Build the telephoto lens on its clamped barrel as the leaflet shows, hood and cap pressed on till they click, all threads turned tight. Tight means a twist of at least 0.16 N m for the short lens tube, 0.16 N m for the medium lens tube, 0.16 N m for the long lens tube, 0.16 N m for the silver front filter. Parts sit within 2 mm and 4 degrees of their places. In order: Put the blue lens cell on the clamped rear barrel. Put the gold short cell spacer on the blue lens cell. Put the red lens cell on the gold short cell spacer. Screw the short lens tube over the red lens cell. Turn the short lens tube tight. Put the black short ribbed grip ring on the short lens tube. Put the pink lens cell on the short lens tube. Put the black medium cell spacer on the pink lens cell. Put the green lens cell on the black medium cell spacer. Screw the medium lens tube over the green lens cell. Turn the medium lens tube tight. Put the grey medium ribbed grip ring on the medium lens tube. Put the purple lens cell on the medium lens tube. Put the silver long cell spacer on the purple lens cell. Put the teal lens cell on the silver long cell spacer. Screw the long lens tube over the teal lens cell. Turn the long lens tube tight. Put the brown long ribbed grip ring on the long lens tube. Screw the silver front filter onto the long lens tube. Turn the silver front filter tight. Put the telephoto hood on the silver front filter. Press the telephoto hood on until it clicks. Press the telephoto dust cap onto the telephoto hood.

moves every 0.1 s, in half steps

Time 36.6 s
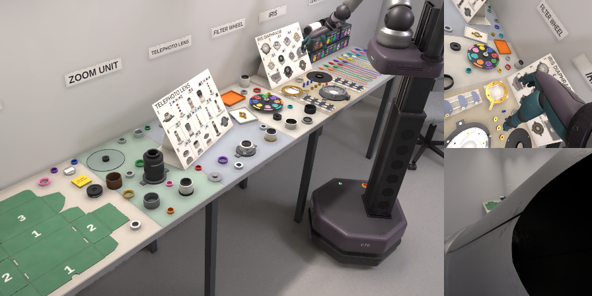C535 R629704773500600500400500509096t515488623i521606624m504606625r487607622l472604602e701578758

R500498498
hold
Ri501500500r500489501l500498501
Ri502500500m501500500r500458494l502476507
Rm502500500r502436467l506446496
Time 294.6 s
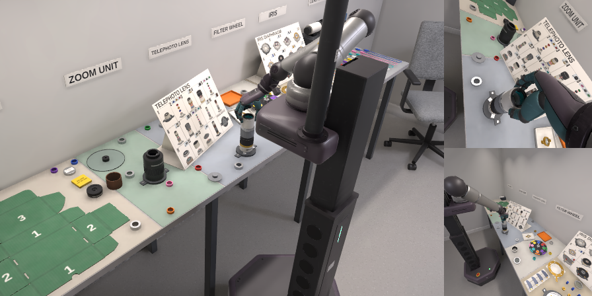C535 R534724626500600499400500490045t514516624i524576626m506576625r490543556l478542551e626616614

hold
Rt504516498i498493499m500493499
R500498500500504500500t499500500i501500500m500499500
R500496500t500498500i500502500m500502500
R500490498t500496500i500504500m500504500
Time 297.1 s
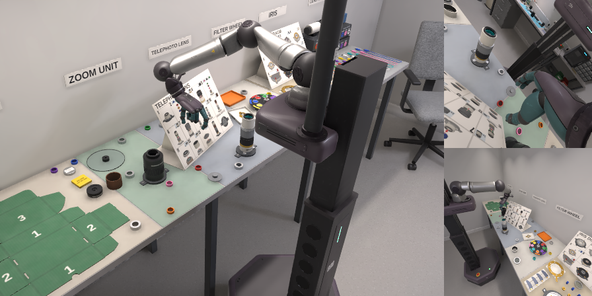C535 R475715600500600500596500473072t515503624i524590626m507590626r490540566l479539560e530632623

R412504457502376500500e375460407
R412502457500376500500e391460406
R412504457500376500500e413462413
R412504459500376500500
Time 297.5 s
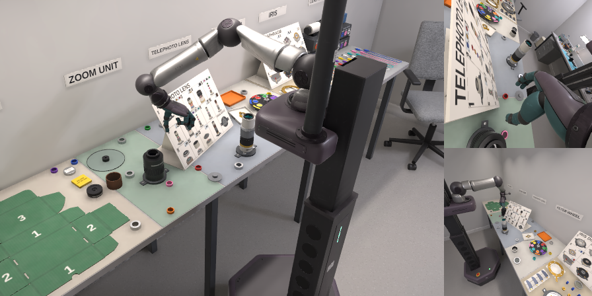C535 R461716593500600500591500542072t515503624i524590626m507590626r490540566l479539560e511625608

R414504459500376500500
R414506459500376500500
R414506457500376500500
R414508457500376500500
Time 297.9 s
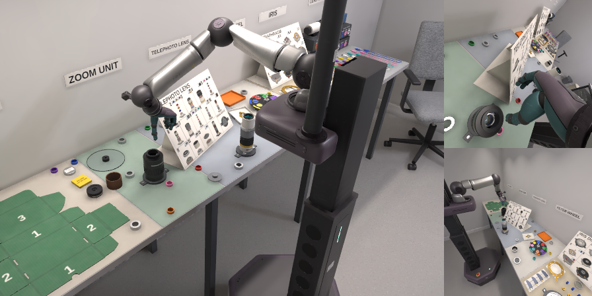C535 R446717586501600500542500591072t515503624i524590626m507590626r490540566l479539560e503621598

R414510457500376500500
R414510459500376502500
R414512459498376502500e504490502
R414516457498378502500e506500508
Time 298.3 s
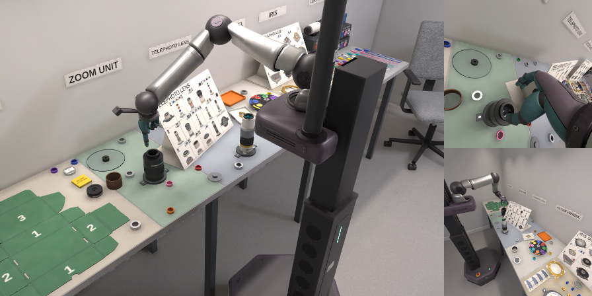C535 R431719579501600500474500597072t515503624i524590626m507590626r490540566l479539560e501618595

R410534457498388502500e498522504
R404554453500402502500e485546489
R402582453500434502500e466582464
R400600453
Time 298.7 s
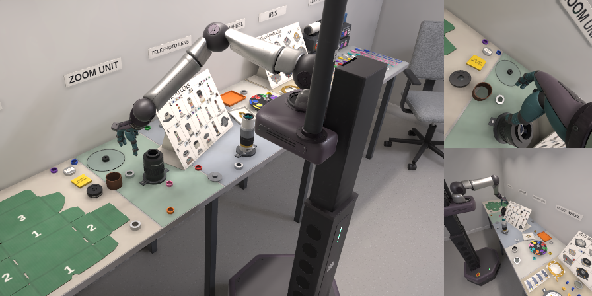C535 R415729572501600501430500571072t515503624i524590626m507590626r490540566l479539560e499624593

R408610457498486502500
R418606462
R443588473
R467564484
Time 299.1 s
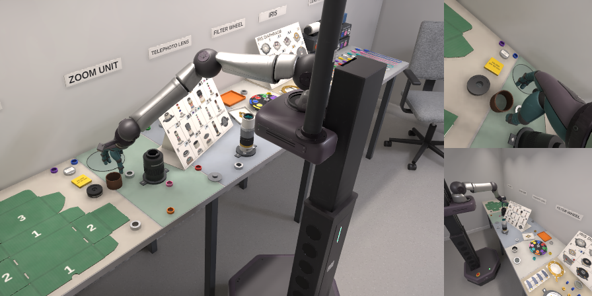C535 R402745565501600501427500568072t515503624i524590626m507590626r490540566l479539560e492642579

R486540495
R496522500
hold
hold
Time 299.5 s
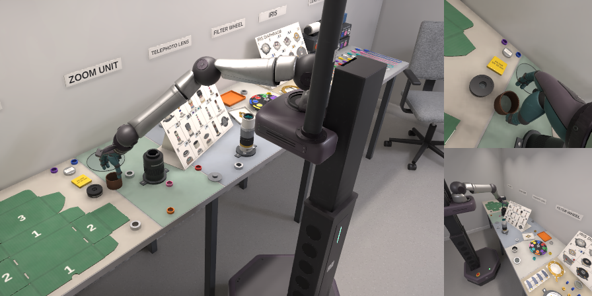C535 R400749565501600500427500569072t515503624i524590626m507590626r490540566l479539560e491648576

hold
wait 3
R506498502
hold
hold
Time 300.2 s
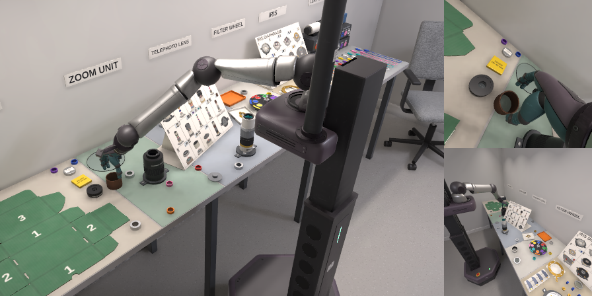C535 R401749565500600500428500569072t515503624i524590626m507590626r490540566l479539560e491648576

hold
hold
R506510494
R509524490
R509534490
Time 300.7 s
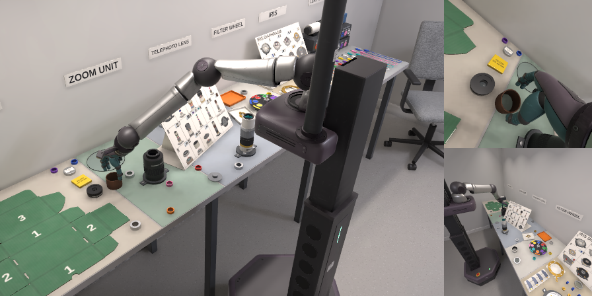C535 R401752564500600500428500569072t515503624i524590626m507590626r490540566l479539560e491649575

R506536494
R504530496
R502520498
hold
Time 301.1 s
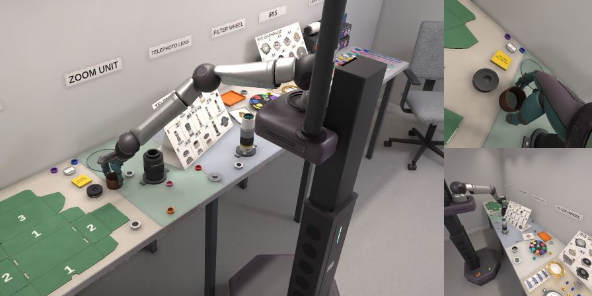C535 R401757564500600500428500569072t515503624i524590626m507590626r490540566l479539560e491653573

hold
hold
hold
Rt500512500i500489500m500488500
hold
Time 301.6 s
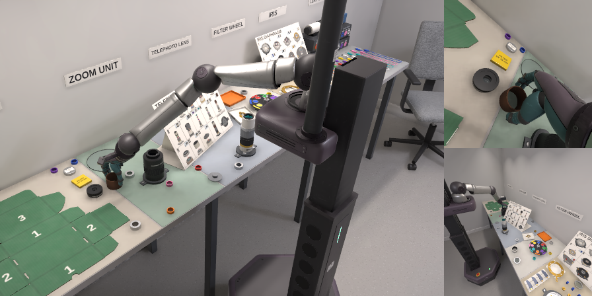C535 R401757564500600500428500569061t515508625i524585626m507585626r490540566l479539560e491653573

Rt500512500i500489500m500488500
Rt500498500i500501500
Rt500504500i500498500m500498499r500500499
Rt501511499i499496499m500496498r500500497l500500498
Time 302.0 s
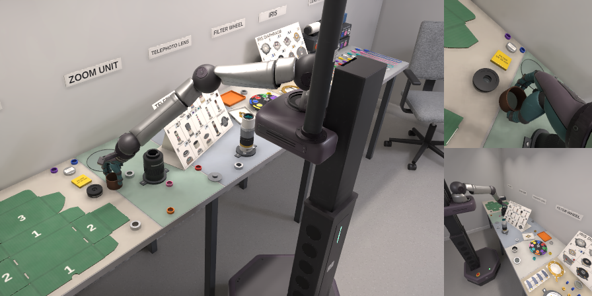C535 R401757564500600500428500569055t515510625i524581626m507579626r490540566l479539560e491653573

Rt501517498i499493499m500495498
Rr500500497l501500497
R504488500t501516498i500492499m500492498r500500497
R504468500r500500497l501500498
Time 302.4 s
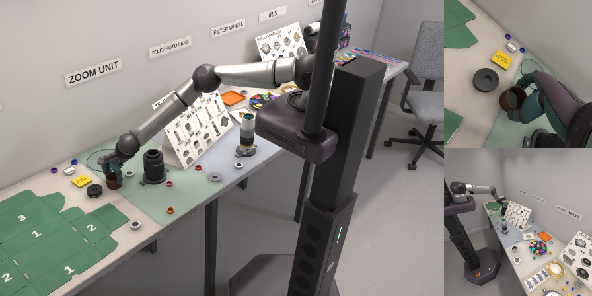C535 R401756564500600500428500569053t515512624i524581625m507580625r490540562l479539556e491653573

R512436505r500500497l500500498
R525404513m499492499r500500497l500500498
R545378520
R561364529r500501497l500501498
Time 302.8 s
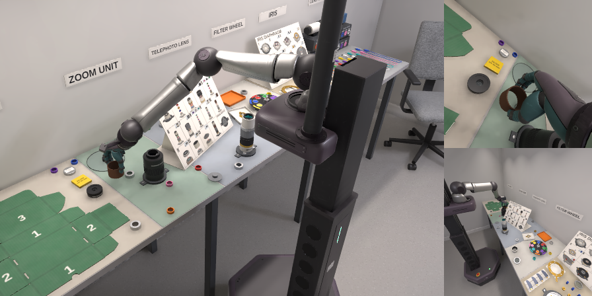C535 R405741566500600500428500569053t515512624i524581625m506579625r490540559l479540554e492641580

R570358532e544374584
R574358534500502498500e552380577
R582368536500504498500r499501499l500501498e560388571
R596384543500510498500
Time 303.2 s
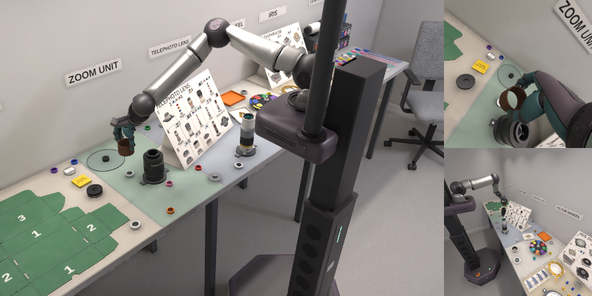C535 R417719571500600500429500570053t515512624i524581625m506579625r490541557l478541552e500621593

R611410550500516500500
R629442559500520500500r500501499
R641468564500522498500e581436560
R647482568498524498500
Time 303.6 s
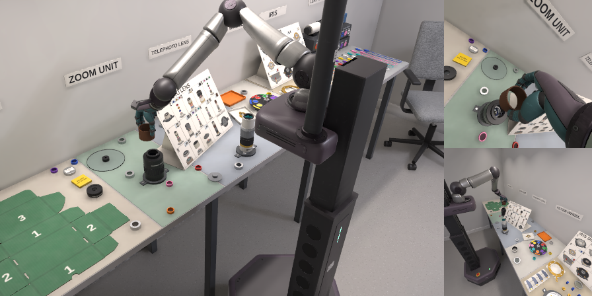C535 R437710581500600501437499577053t515512624i524581625m506579625r490542556l478541551e512606603

R649486568498526498500
R651486568500526500500
R651488568500526500500e592454543
R649488568500526498500e596458539
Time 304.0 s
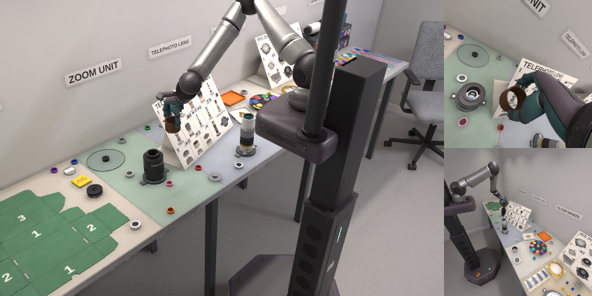C535 R461708592499600500448499586053t515512624i524581625m506579625r490542556l478541551e526598611

R649488568500526498500e600460535
R647486568500524498500t500515499i499492500m500492499r500501499e603456528
R649486568500524500500e607456522
R649488568500524500500e611456514
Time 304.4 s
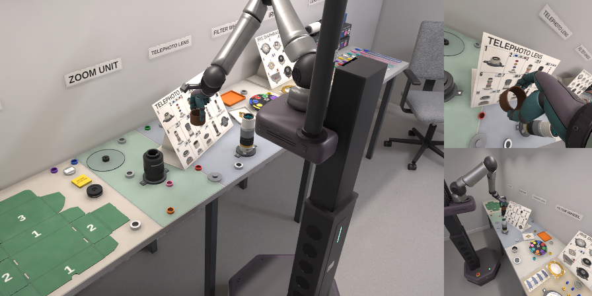C535 R485705604500600500461500592053t515512625i524581626m506579626r490543556l478541551e543591617

R649488568500526500500e614458506
R647488566500526498500e616458500
R647488566500526498500
R647488566500526498500
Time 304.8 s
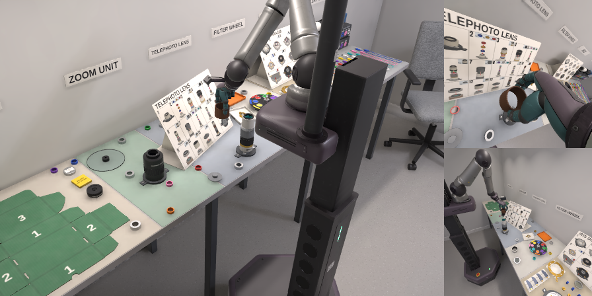C535 R509704615500600500475500597053t515512625i524580626m506579626r490543556l478541551e562584617

R643490564500524500500e615462476
R639496562500524500500e612470474
R615508552500520500500e591490485
R582522536
